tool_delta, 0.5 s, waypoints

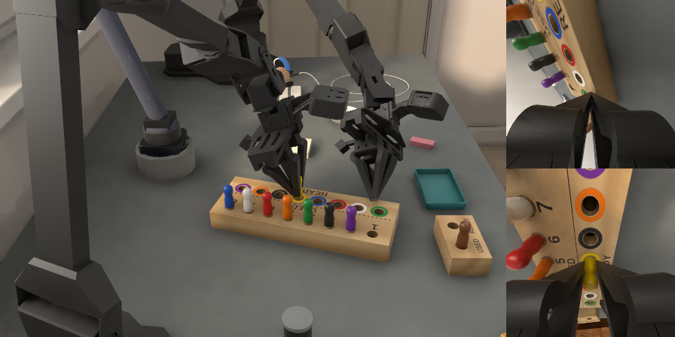R 44 445 658, 32 94 -10, 30 0 95, 12. L 157 452 646, -8 57 -82, 57 70 43, 0. Camera 494, -3 53 85, 100 5 0

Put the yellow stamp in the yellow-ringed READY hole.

R500500500500500500516 L500500500500500500500
